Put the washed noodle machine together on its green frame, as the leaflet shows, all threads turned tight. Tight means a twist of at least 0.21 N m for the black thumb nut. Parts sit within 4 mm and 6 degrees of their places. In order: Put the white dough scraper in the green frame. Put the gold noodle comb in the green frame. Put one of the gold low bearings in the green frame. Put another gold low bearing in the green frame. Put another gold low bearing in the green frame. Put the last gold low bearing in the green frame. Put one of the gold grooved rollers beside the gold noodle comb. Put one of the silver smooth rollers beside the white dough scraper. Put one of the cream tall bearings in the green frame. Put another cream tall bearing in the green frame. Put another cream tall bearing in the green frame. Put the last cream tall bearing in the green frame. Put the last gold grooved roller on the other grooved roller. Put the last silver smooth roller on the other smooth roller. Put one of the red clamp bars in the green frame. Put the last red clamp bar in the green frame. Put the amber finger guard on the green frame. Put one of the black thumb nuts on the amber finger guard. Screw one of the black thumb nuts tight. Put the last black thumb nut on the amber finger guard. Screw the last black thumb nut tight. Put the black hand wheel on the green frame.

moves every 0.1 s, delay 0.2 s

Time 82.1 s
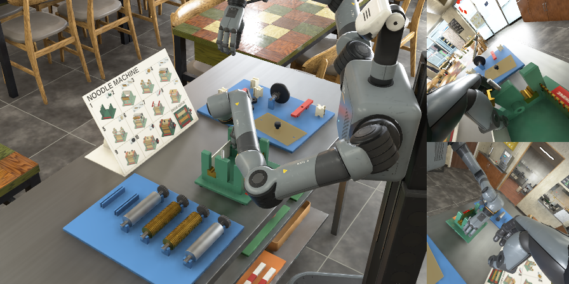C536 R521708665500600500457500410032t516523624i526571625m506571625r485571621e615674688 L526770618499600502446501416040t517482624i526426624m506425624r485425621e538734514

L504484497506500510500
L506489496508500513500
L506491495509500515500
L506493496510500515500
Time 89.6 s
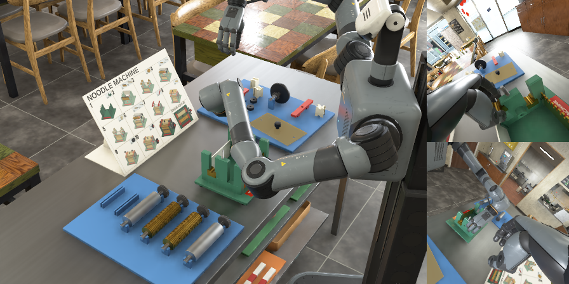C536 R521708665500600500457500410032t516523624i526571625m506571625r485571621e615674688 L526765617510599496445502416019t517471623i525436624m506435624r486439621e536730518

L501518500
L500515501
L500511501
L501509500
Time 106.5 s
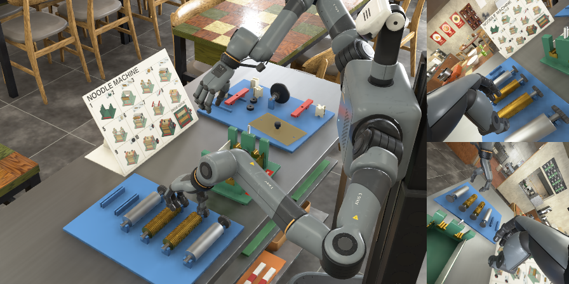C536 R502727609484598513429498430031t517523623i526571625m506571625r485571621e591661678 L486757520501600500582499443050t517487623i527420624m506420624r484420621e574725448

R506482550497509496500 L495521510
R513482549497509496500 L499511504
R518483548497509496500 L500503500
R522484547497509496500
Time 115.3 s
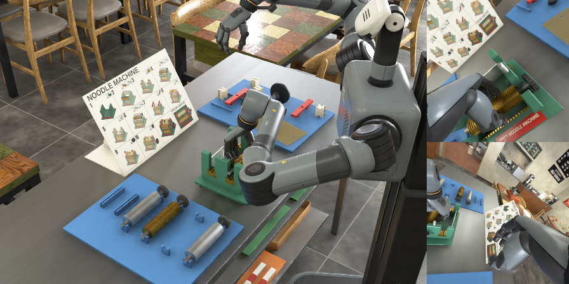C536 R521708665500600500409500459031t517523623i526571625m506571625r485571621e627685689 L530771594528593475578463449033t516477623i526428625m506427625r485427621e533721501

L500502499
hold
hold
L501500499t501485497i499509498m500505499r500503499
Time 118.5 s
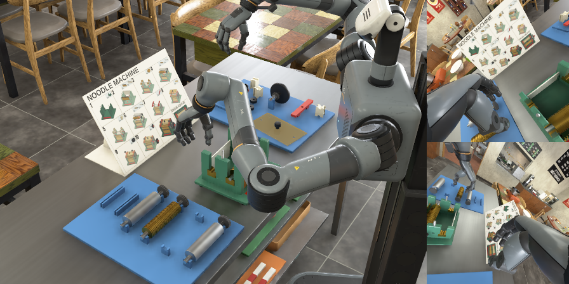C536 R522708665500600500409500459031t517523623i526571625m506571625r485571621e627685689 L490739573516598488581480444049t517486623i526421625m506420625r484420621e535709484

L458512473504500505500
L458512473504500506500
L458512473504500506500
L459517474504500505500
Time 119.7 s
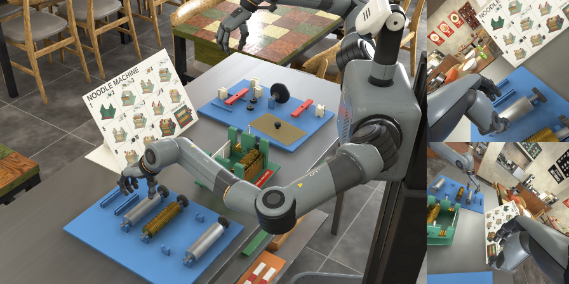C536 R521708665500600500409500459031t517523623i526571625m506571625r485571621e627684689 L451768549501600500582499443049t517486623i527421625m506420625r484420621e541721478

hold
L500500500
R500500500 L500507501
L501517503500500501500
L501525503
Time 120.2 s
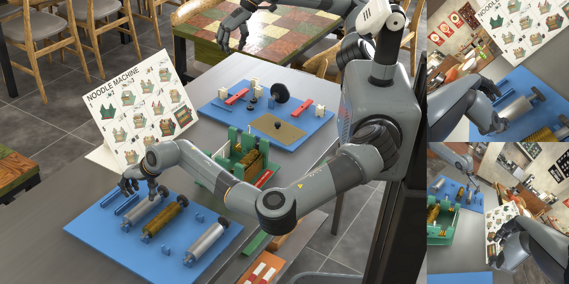C536 R522708665500600500409500459031t517523623i526571625m506571625r485571621e627684689 L451768549500600500582500443049t517486623i526421625m506420625r484420621e541722478

L500526502e501508504
L500524501e501506503
L500519501
L500513500
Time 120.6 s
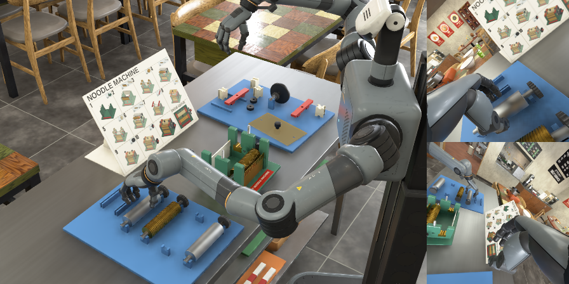C536 R521708665500600500409500459031t517523623i526571625m506571625r485571621e627684689 L451778550500600500582500443049t517486623i526421625m506420625r484420621e542726480

hold
hold
hold
Lt500493500i499506499m500506499r501506500
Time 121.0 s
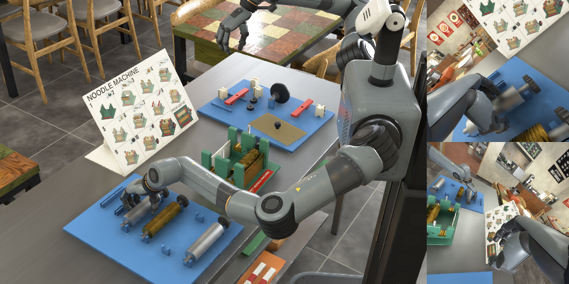C536 R521708665500600500409500459031t517523623i526571625m506571625r485571621e627684689 L451784550500600500582500443049t517486623i527421625m506420625r484420621e542728481

Lt500488500i499511499m500512499r501511500
Lt500487500i499512500m500513500r501512500
Lt500497500i500500501m500499500r500504500
Lt501488497i500503499m500499499r500502499
Lt502475493i499509497m500502498r500501499
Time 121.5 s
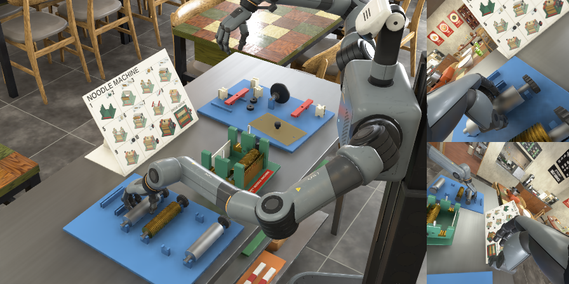C536 R521708665500600500409500459031t517523623i526571625m506571625r485571621e627684689 L451784550500600500582500443035t517480624i526429625m506429625r485428622e542728481

Lt503470491i499514496m500506498r500505498
hold
L499495500t503470491i499517496m500510498
L499486500m500509498
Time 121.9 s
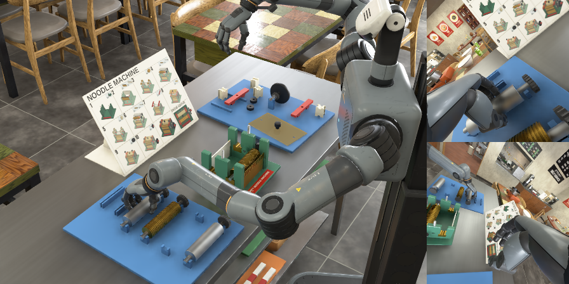C536 R522708665500600500409500459031t517523623i526571625m506571625r485571621e627684689 L451784550500600500582500442033t517478623i526429624m506427624r485427621e542728481

L499475501
L500465501t503470490
L501455500
L501447500
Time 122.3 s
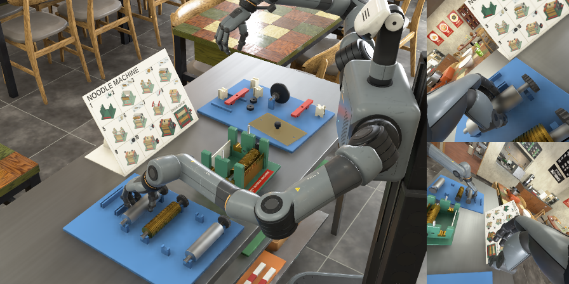C536 R521708665500600500409500459031t517523623i526571625m506571625r485571621e627684689 L451780550500600500582500443033t517478623i526429625m506428624r485428621e542726480

L500444500
L501445501
L507448506500501501500e497477496
L519455514502500503500
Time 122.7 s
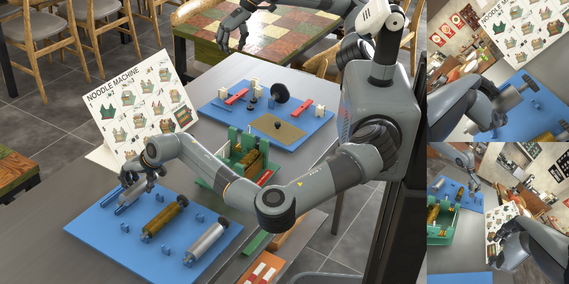C536 R521708665500600500409500459031t517523623i526571625m506571625r485571621e627684689 L451760550500600500582500443033t517477623i526429625m506428624r485428621e540719478

L530467522503499504500
L538480528504500506500
L542489531504500506500
L543491531504499506500
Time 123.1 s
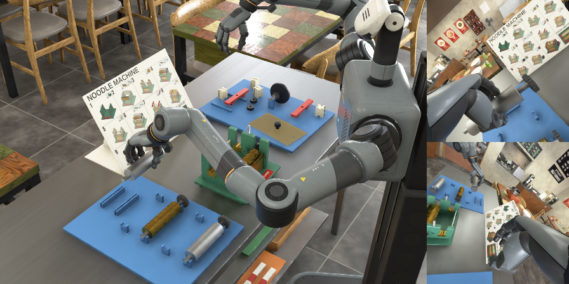C536 R521708665500600500409500459031t517523623i526571625m506571625r485571621e627684689 L458741556496600503582505443032t517477623i526429625m506428624r485428621e540712475

L543491532504499506500
L543491532504500506500
L543491532505500506500
L542491532505499506500
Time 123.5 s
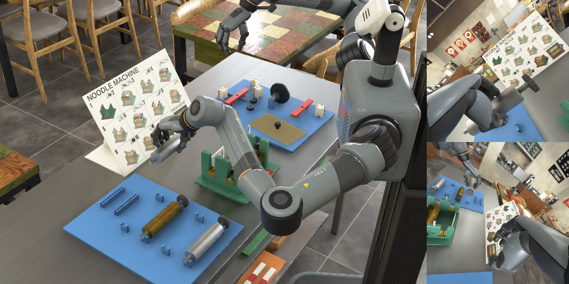C536 R521708665500600500409500459031t517523623i526571625m506571625r485571621e627684689 L476738570486599509582517445032t517478623i526429625m506428624r485428621e543716472

L542492532504499506500
L542491531504500507500
L543491531504500507500e492508521
L543493532504500506500e491509526
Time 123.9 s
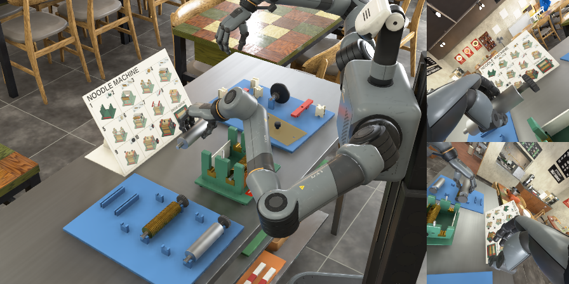C536 R521708665500600500409500459031t517523623i526571625m506571625r485571621e627684689 L494735584476596516580529447033t517478623i526429625m506428624r485428621e542722477

L539503529504500506500e494512527
L532519524503500505500e499517521
L521530515502500503500e504519512
L510533506e507517502
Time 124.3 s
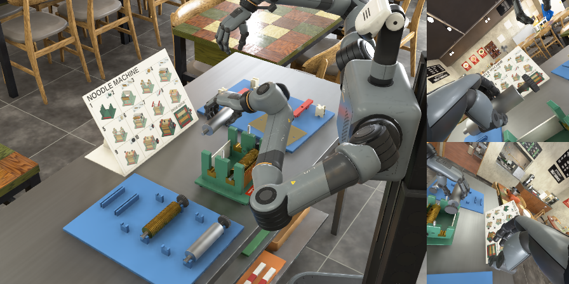C536 R521708665500600500409500459031t517523623i526571625m506571625r485571621e627684689 L512734598467592522577540450032t517478623i526429625m506428624r485428621e539727488

L503530501e508513497
L501524499500500500500e507509496
L502515499e504505497
L502505499e501502498
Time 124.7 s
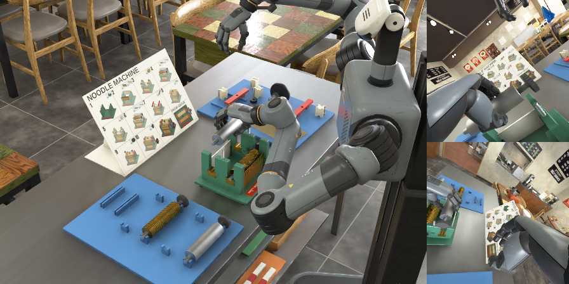C536 R521708665500600500409500459031t517523623i526571625m506571625r485571621e627684689 L517749602464590523576543451032t517478623i526429625m506429624r485428621e541735490

Le500500499
hold
hold
L499501501497501502500
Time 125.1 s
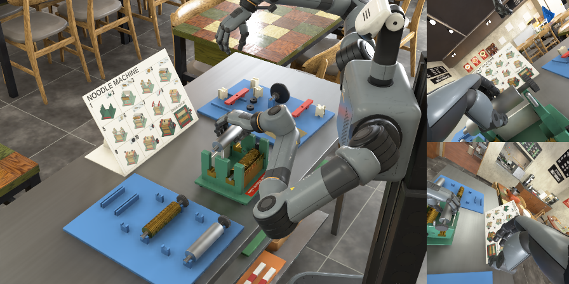C536 R521708665500600500409500459031t517523623i526571625m506571625r485571621e627684689 L517753602464590523576543451032t517478623i526429625m506429624r485428621e543736489

L498506502495501503500
L499513501496501503500
L500518500
L501519499e504505498
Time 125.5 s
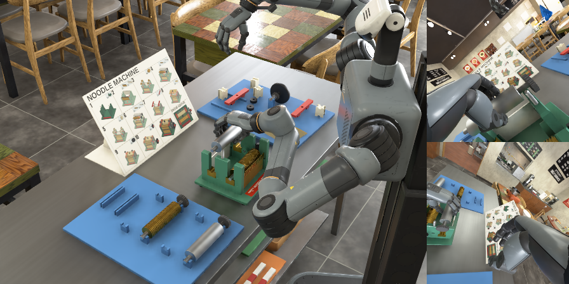C536 R521708665500600500409500459031t517523623i526571625m506571625r485571621e627684689 L516755603462590520574543449032t517478623i526429625m506429624r485428621e542736490

L502517498e503504498
L502515498t502470490m500509496e504505499
L502513499499500501500e503505500
L501509499e502503500
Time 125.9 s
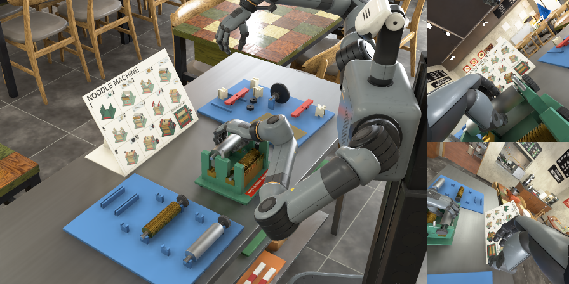C536 R521708665500600500409500459031t517523623i526571625m506571625r485571621e627684689 L516764602461590519573543448032t517478623i526429625m506429624r485428621e544739490

L501506499e502502500
L502502500e501501501
L502501501e500501502
L502500501500500500500e499500502
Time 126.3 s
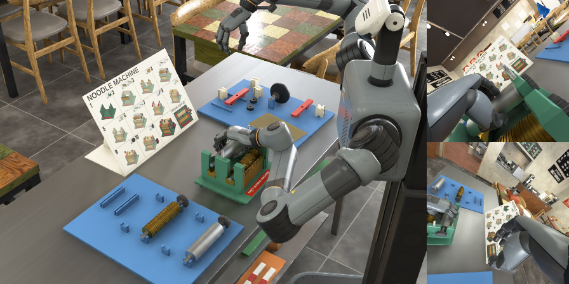C536 R521708665500600500409500459031t517523623i526571625m506571625r485571621e627684689 L516769602460590518573543447032t517478623i526429625m506429624r485429621e545741489

L502498501
L502499500501500499500
L501501499502500498500
L500503498503500498500
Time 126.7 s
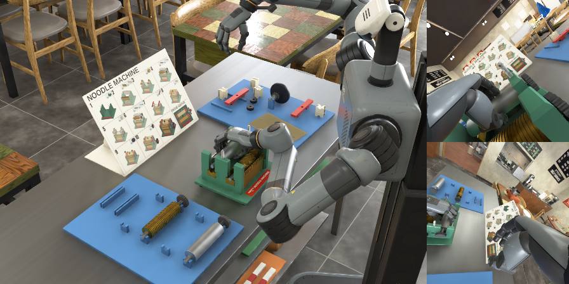C536 R521708665500600500409500459031t517523623i526571625m506571625r485571621e627684689 L517771603460590518573543447032t517478623i526429625m506429624r485429621e545741490

L500503498503500499500
hold
L501499499
hold
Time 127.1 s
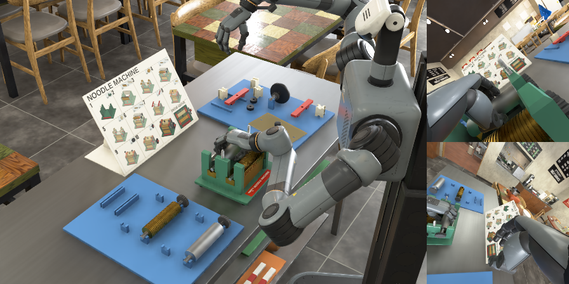C536 R521708665500600500409500459031t517523623i526571625m506571625r485571621e627684689 L517773603463590522574543449032t517478623i526429625m506429624r485429621e547742488

hold
L500501499t500476494i499512497m500506498r500503500
Lt500492498i500504499m500502499r500501500
Lt500501500i500499500m500499500r500499500
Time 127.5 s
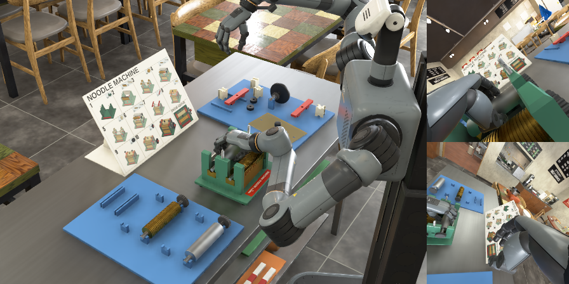C536 R521708665500600500409500459031t517523623i526571625m506571625r485571621e627684689 L517773603463590522575543449032t517478624i526429625m506429624r485429621e547742488

Lt500501500i500498500m500498500r500499500
L501500499t500501500i500498500m500497500r500498500
Lt500501499i500497500
Lm500497501r500499500
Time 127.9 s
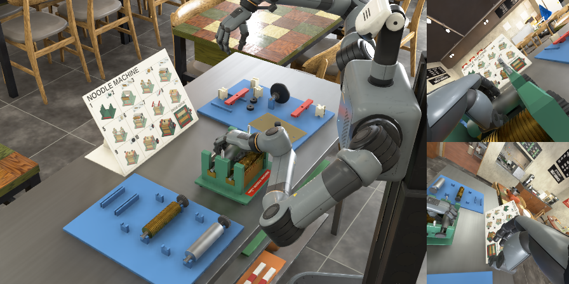C536 R521708665500600500409500459031t517523623i526571625m506571625r485571621e627684689 L516773603463590522575543449035t517481624i526429625m506429623r485428621e547742488

Li500498500m500497501
hold
Lt500503500i500497501
R500501501500499500500t500499500i500501500m500501500r500501500 L501501499t500506500i500495501m500494501r500498500
